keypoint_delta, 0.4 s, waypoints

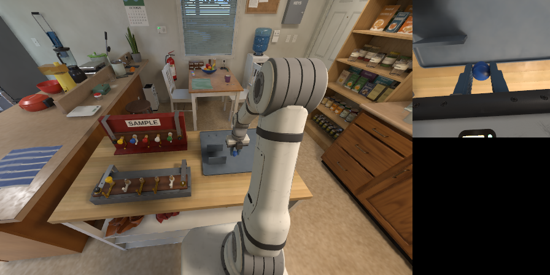R 161 590 511, 1 100 1, 99 -1 11, 27. Base. Camera 731, 0 68 73, 100 0 0

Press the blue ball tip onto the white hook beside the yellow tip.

R345494460526499503472500497 B500500500
